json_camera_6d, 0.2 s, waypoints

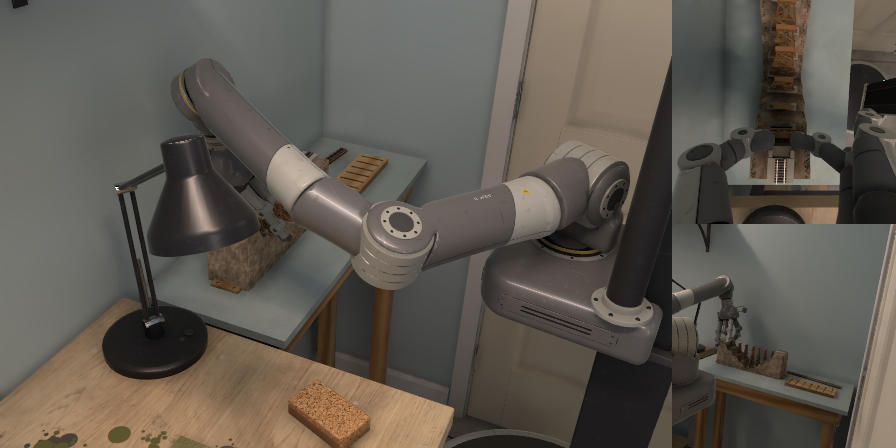R -171 -26 1356, 14 67 73, 91 21 -36, 18, tips 0 -24 158, 30 103 173, 0 18 160, -30 99 175. Base. Camera 1686, 3 -85 -52
{"arm": {"position": [-0.171, -0.026, 1.356], "rotation": [0.399, -0.713, 0.576, 0.907, 0.213, -0.364], "gripper": 0.018, "thumb": [0.000, -0.024, 0.158], "index": [0.030, 0.103, 0.173], "middle": [0.000, 0.018, 0.160], "ring": [-0.030, 0.099, 0.175]}, "base": [0.000, 0.000, 0.000]}

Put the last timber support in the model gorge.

{"arm": {"position": [-0.171, -0.026, 1.358], "rotation": [0.400, -0.713, 0.576, 0.906, 0.214, -0.365], "gripper": 0.003, "thumb": [0.000, -0.018, 0.155], "index": [0.030, 0.108, 0.170], "middle": [0.000, 0.009, 0.156], "ring": [-0.030, 0.099, 0.175]}, "base": [0.000, 0.000, 0.000]}
